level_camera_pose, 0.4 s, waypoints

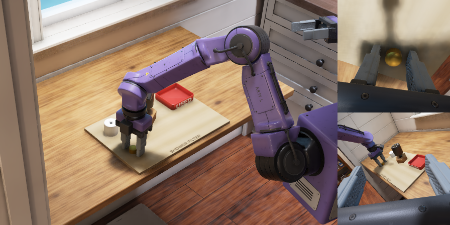R 445 806 1513, -98 10 -14, -11 26 96, 94. L -46 1067 1246, 0 100 0, 83 0 -56, 42. Base. Camera 1095, 3 60 80, 100 -5 0
R611701628402510486489526596094 L488767561500600500583500444042 B500500500

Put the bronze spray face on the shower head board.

L488760562500600502584501446049
